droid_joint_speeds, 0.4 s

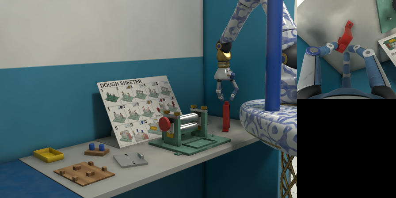R joints -13 22 10 124 -7 36 -35, 405 135 155, 0 0 -100, 46 89 -1, 24, tips 0 -34 147, 12 7 147, -11 7 147. Torso joints 589. Base. Camera -1122 774 407, 97 -17 -15, -18 -98 -3

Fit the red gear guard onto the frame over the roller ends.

[-0.01, 0.06, -0.01, 0.01, -0.02, -0.07, 0.02, 0.83, 0.000, 0.000, 0.000, 0.000, 0.000, 0.000, 0.000, 0.000, 0.000, 0.000, 0.000, 0.000, 0.000]
